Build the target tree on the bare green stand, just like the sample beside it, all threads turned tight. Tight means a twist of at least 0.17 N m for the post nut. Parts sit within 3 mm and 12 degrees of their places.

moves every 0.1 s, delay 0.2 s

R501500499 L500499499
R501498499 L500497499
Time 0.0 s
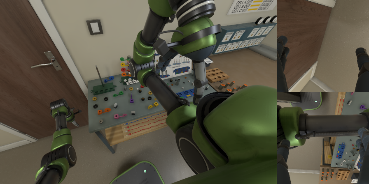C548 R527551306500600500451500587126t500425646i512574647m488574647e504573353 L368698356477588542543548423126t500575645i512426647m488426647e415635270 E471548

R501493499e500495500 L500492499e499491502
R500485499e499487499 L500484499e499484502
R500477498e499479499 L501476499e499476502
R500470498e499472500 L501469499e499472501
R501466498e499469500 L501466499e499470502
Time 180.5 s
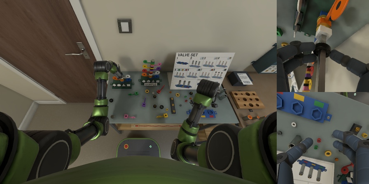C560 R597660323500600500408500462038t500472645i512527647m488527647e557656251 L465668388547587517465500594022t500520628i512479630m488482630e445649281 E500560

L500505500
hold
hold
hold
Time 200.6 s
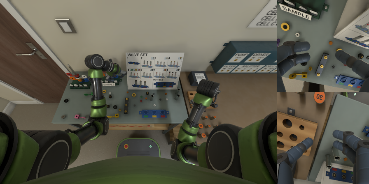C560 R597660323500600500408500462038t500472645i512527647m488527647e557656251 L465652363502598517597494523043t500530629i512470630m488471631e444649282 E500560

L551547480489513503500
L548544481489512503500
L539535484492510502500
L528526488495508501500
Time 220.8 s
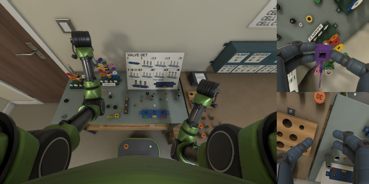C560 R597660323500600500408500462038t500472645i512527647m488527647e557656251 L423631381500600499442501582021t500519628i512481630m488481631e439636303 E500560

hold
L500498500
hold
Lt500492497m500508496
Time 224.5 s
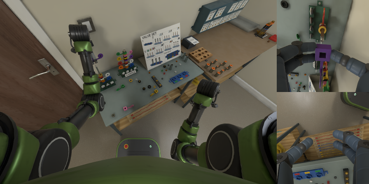C560 R597659323501600500408501462038t500472645i512527647m488527647e558656252 L423628385500600500449500586021t500519629i512481630m488482630e439632309 E500560

hold
hold
hold
hold
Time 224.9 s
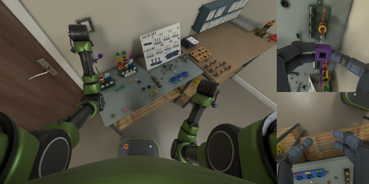C560 R597660322500600500408500462038t500472645i512527647m488527647e557656251 L423628385500600500449500586021t500519629i512481630m488482630e438632308 E500560

hold
L500506498
L498514496
L498520496
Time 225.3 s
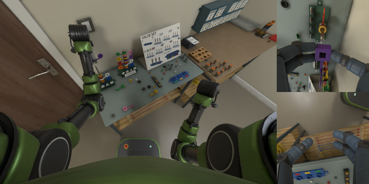C560 R597660322500600500408500462038t500472645i512527647m488527647e557656251 L423628385500600500449500586021t500519629i512481630m488482630e438632308 E500560

L498522496
L499523497
L499525498
L500526499500499500500
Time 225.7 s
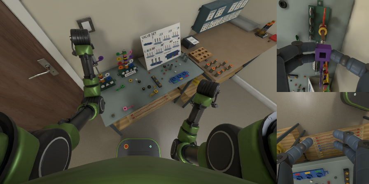C560 R597659323500600500408500462038t500472645i512527647m488527647e557656251 L422633384500600500449500586021t500519629i512481630m488482630e438635305 E500560

L500527499501498499500
L500526499504498494500
L499526498508499488500
L499525498511500482500
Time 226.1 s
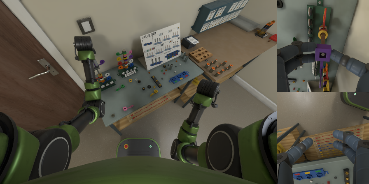C560 R597660323500600500408500462038t500472645i512527647m488527647e557656251 L422642384500600500448500586021t500519629i512481630m488482630e439638301 E500560

L499525498513500479500
L499524498514500477500
L499525498514499477500
L499526499513499480500
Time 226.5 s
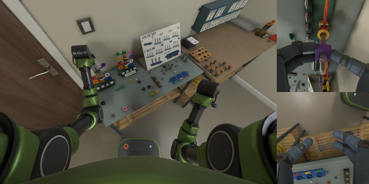C560 R597660323500600500408500462038t500472645i512527647m488527647e557656251 L422650384516598510448500585021t500519629i512482630m488482630e436643293 E500560

L499527499511499483500
L500524499507499489500
L500520498
L500513498
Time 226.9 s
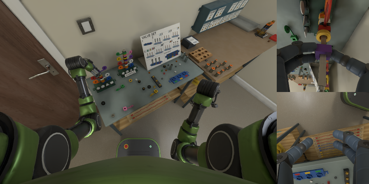C560 R597660323500600500408500462038t500472645i512527647m488527647e557656251 L423658385537590524447500585021t500520629i512482630m488481631e433648283 E500560

L500507499501499499500
hold
hold
hold
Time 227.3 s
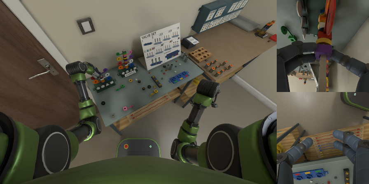C560 R597660323500600500408500462038t500472645i512527647m488527647e557656251 L423663385542587527447500585021t500520629i512482629m488481631e434649280 E500560

L499500499t500493497i500504499m500507497
Lt500498499i500502500m500502499
L499499498t500501500i500499500m500499500
L498497498t500502500i500498500m500498500
L495490496500499500500t500503500i500497500m500497500
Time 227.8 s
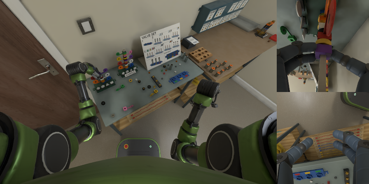C560 R597660323500600500408500462038t500472645i512527647m488527647e557656251 L423663385542587527446500584022t500520629i512482630m488481631e434649279 E500560

L492481493500498500500t500504500i500496500m500496500
L487467488500497500500t500509500i500491500m500491500
L484455484500496500500
L484445479500496500500t500505500
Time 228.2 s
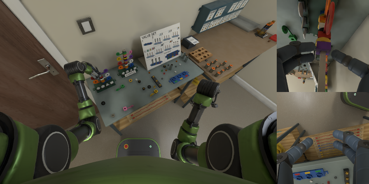C560 R597659323500600500408500462038t500472645i512527647m488527647e557656251 L421660383541587528445500583029t500524630i512478630m488477631e433649279 E500560

L490440474
L507445470500501500500
L526455468499505500500i500499501
L546475471498509501500
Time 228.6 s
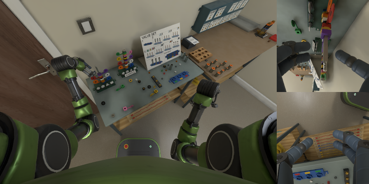C560 R597660323500600500408500462038t500472645i512527647m488527647e557656251 L417643377540587530442499581042t500530630i512471630m488471631e431648282 E500560

L559494475497513503500
L566511481497515504500
L568519485497516505500
L568524489497517506500
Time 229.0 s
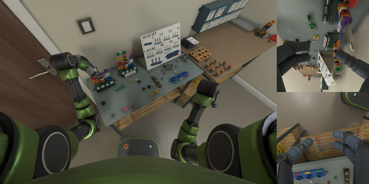C560 R597660323500600500408500462038t500472645i512527647m488527647e557656251 L431635368541588524450500587043t500530630i512470631m488471631e433648282 E500560

L568525491497517507500
L568526494498517507500
L568527495498517508500
L568528498498516508500
